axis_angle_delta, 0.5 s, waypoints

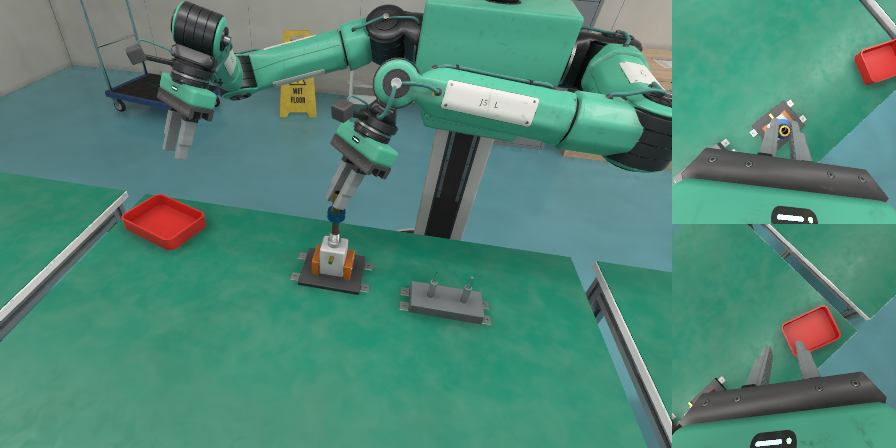R 605 -517 212, 37 -19 -91, -44 -90 0, 35. L 602 -203 182, 36 -31 -88, -65 -76 0, 16. Camera 1136 -44 580, -74 -22 -63, -32 95 4

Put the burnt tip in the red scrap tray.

right position: -0.1 5.5 0.3; rotation: 0.00 -0.03 1.00 5.7
left position: 2.1 5.4 6.0; rotation: 0.04 0.00 1.00 5.0; gripper: 1.0
